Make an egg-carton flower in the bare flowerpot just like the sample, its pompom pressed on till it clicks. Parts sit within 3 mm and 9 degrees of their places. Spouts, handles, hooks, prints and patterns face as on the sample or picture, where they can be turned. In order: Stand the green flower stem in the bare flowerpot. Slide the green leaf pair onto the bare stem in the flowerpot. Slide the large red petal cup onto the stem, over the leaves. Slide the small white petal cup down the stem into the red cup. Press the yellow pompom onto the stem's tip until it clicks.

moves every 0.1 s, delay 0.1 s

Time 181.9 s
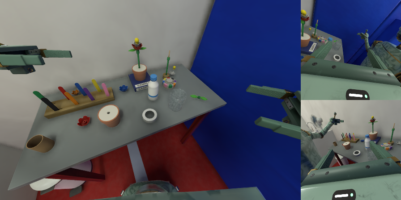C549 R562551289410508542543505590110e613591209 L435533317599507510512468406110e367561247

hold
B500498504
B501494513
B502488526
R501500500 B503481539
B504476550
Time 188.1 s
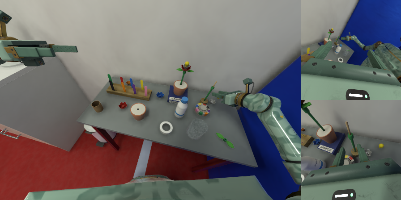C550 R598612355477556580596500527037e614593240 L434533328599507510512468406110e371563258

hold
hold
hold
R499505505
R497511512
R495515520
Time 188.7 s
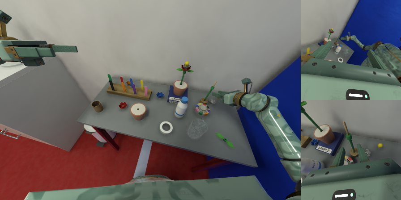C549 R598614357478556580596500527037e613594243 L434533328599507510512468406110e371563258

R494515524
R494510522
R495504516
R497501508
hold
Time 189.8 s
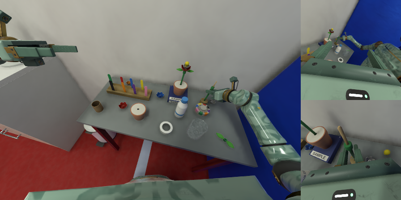C549 R595620368478556580596500527009e608596252 L434533328599507510512468406110e371563258

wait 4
R500499500
R500494499
R500485499
R500475499
R498467499
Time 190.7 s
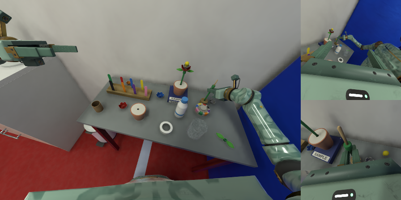C549 R595612368478556580596500527009e610594253 L434533328599507510512468406110e371563258

R489466499500498500500
R474470498500495500500e502494509
R462478497500493500500e497499510
R453485496500491501500e494501511
R448489496500490500500e491503513
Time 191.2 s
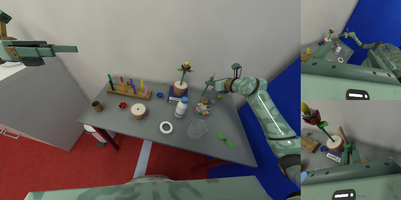C549 R579600367470556577593500536009e611591257 L434533328599507510512468406110e371563258

R447491495500490500500
R447492494500490500500
R448493494500490500500
R448492493500490500500
R448492492500490500500
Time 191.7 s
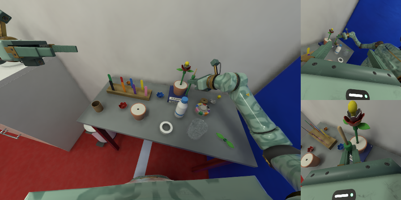C549 R547595363455556570584499555009e605592266 L434533328599507510512468406110e371563258

R447493491500489501500
R448493491500489501500e479504517
R449493489500489500500e477504517
R448494488500489500500
R448494486500488500500
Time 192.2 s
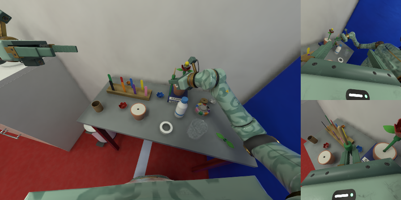C549 R521592358443556560572500569009e593594276 L434533328599507510512468406110e371563258

R449495484500488500500
R450496481500487500500
R452497479500487500500
R454499474500486500500
R457502468500485500500e480505503
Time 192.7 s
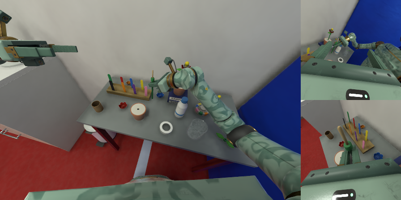C550 R491591345429556542551500586009e582593284 L434533328599507510512468406110e371563258

R466504462500485500500
R478508458500486501500
R490509462500489501500
R499508472500493500500
R503505484500496500500
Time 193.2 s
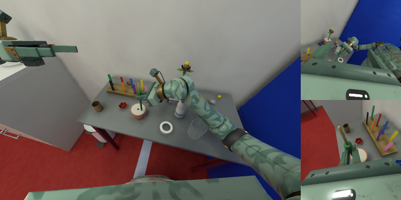C549 R483595327422556527533500594009e580597280 L434533328599507510512468406110e371563258

R502502493500498500500
R501500498
hold
hold
R500500500
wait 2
R496501507
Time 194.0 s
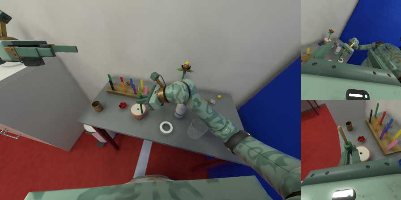C549 R483595326421556526532500595009e581598279 L434533328599507510512468406110e371563258

R491502515
R486504522 L500500500
R484507525
R488509519
R494510510
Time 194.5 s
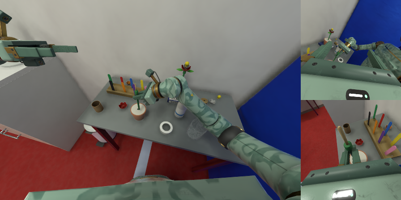C550 R477599337421556526532500595009e573596284 L434534328599507510512468406110e371563258

R498509504
R500509501
R500511500
R500514500e498507493
R500516500e497508492
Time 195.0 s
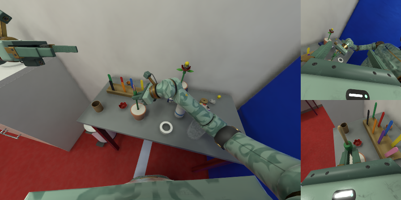C549 R476604338421556526532500595009e572598282 L434534328599507510512468406110e371563258

R501516500
R501516500
R500514499
R500509499
hold
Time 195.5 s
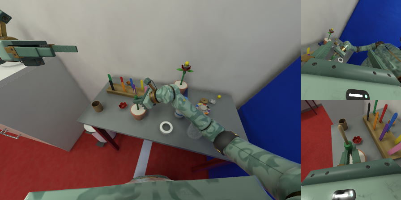C549 R476613338421556527532500595009e572601279 L434533328599507510512468406110e371563258

hold
R500500500500500500530
hold
hold
hold
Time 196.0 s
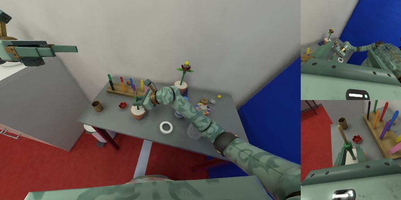C549 R476613338421556527532500595039e572601278 L434533328599507510512468406110e371563258

hold
hold
R502498499
R510496497
R520493493
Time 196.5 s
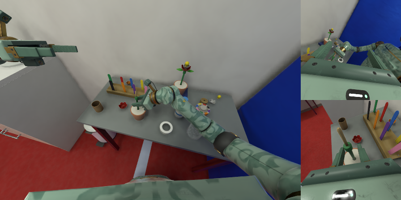C550 R477612338421556527532500595039e574601278 L434533328599507510512468406110e371563258

R532489489500501500500
R543487487500502499500
R549487486500503499500
R550487486499505500500e539495476
R551487486499506500500e538494473
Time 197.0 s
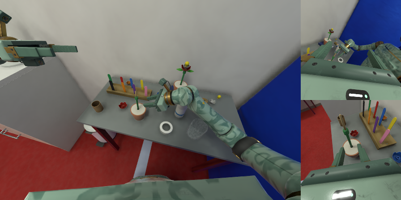C550 R501606331423556531537500593039e593599269 L434533328599507510512468406110e371563258

R552489486500506499500
R552491486500507499500
R552491485499507500500
R553493484499508500500
R553495484500509499500
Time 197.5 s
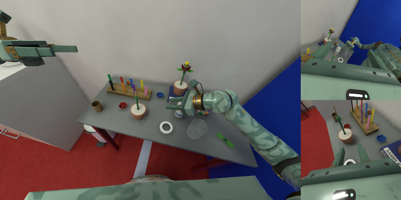C549 R527600324428557539548500588039e615590250 L434533328599507510512468406110e371563258

R553497484500509499500e528476452
R553499483499510499500
R553503482499511499500
R552506482500512500500
R552509481500513500500
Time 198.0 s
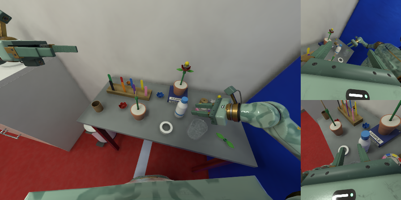C549 R558600313438558553565500576039e625579221 L434533328599507510512468406110e371563258

R552512480499514499500
R551517479499515499500
R550521478499517499500
R547526477499518499500
R544531477499518499500
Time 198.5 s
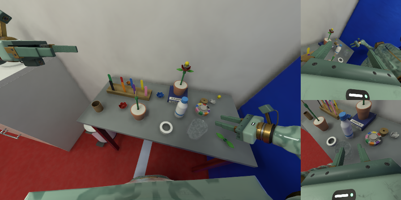C549 R584610302456559568584500554039e612579193 L434533328599507510512468406110e371563258

R540535477499519499500
R535537477498519500500
R529538478498518500500
R524538479499517499500
R517531484499513499500
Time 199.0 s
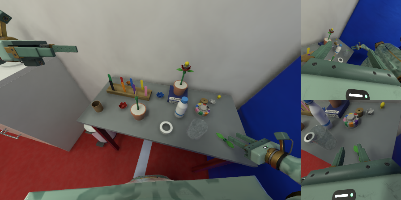C549 R601627291479561576597500526039e594583179 L434533328599507510512468406110e371563258

R510521490499509500500
R505510495
R502503498
hold
hold
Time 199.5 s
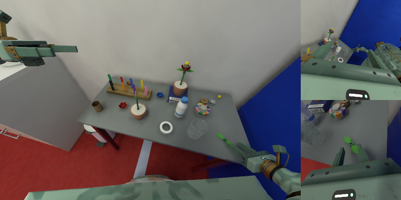C549 R605635287488562578599500515039e589585178 L434533328599507510512468406110e371563258

R498503507
R497508515e498515512
R497513520500501500500e498520518
R495516522
R496516517
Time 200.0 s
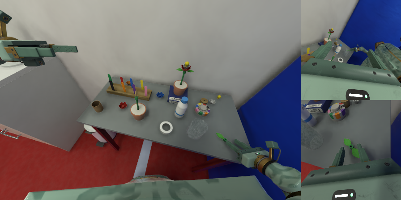C549 R603639294488562578599500515039e589593185 L434533328599507510512468406110e371563258

R498513510
R499507504
hold
hold
R501500499500500500474
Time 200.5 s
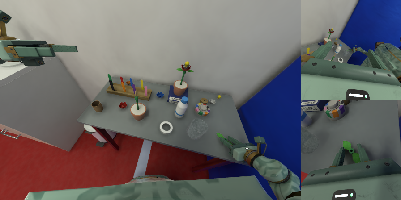C549 R603644298489562578599500515039e589595188 L434533328599507510512468406110e371563258

R501501499
hold
hold
hold
R500498500
R500490501500499500500
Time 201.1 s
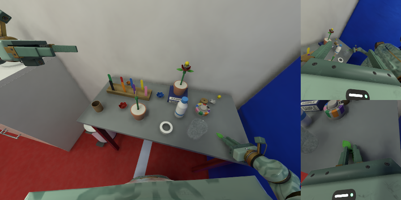C549 R603644298488562578599500515015e589595188 L434533328599507510512468406110e371563258

R501480503
R503470511500497500500
R505461520500494500500
R506458526500491500500
R504458528501490500500
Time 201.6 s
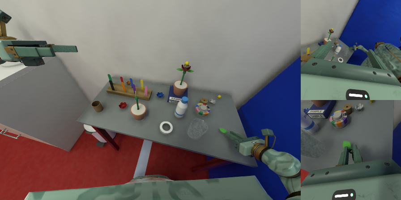C549 R604629304483562577598500522015e602591193 L434533328599507510512468406110e371563258

R494458528501489500500
R482460526500488500500
R470463523500487500500
R462468519501486500500
R457473515501487500500
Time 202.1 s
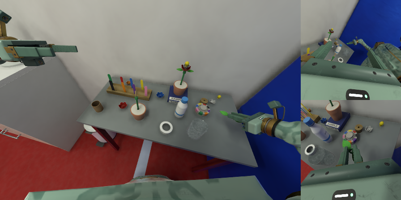C549 R593607319464562570589500546015e618584210 L434533328599507510512468406110e371563258

R453476512500487500500
R450479510500488500500e511495534
R449481508500488501500
R449483506501488501500
R448484505501488500500
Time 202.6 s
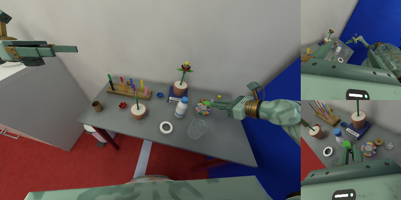C549 R569597325450562561578500563015e625580229 L434534328599507510512468406110e371563258

R447485505500489500500e499500545
R447487504500489501500
R447487503501489501500
R446487502500489501500
R445488501500489501500
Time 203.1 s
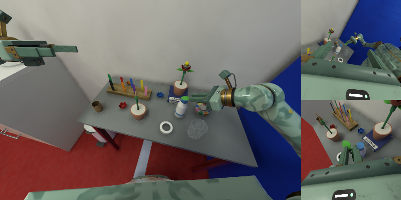C549 R541590327439562550563500577015e620582255 L434533328599507510512468406110e371563258

R445489501500489501500e467514545
R445490501500489500500e463512544
R446490500501490500500
R446490500501490501500
R446490499500490501500
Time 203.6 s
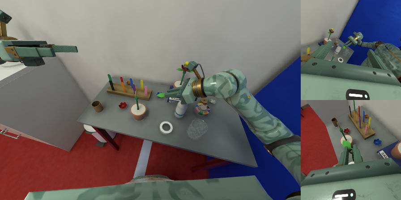C549 R511585328431562537547499588015e601586278 L434534328599507510512468406110e371563258

R448491499500490500500
R452492499500491500500
R463494499500493501500
R476496499500495501500
R487497499e487502504
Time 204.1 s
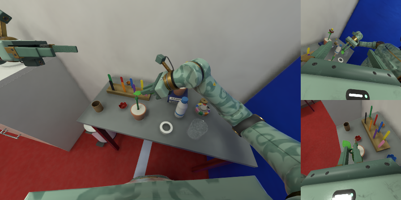C550 R488581328426562526533500594015e584584291 L434534328599507510512468406110e371563258

R494498499
hold
hold
hold
R495501507
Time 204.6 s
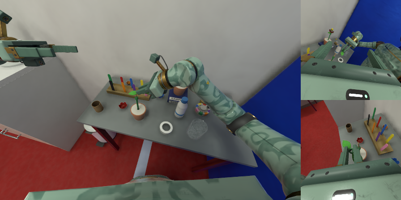C549 R485581328425562525532500595015e582585291 L434534328599507510512468406110e371563258

R489503515
R485506520
R485509522
R491510514
R497509505
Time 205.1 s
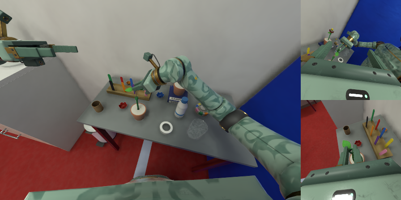C550 R479585337425562525532500595015e576585294 L434534328599507510512468406110e371563258

R500509501
R500508500
R500505500
hold
R501500499
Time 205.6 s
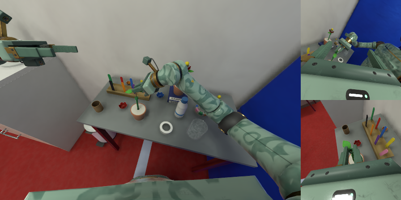C549 R479588338425562525532500595015e575586292 L434534328599507510512468406110e371563258

hold
hold
hold
R499506500
R499512500
R499514500
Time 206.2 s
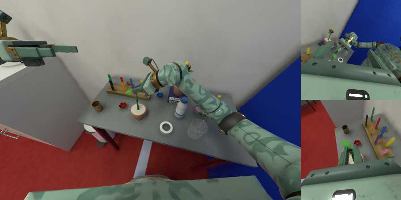C549 R478591338425562525532500595015e575588291 L434534328599507510512468406110e371563258

R500514500
R500514500
R501512500
R501507499
hold
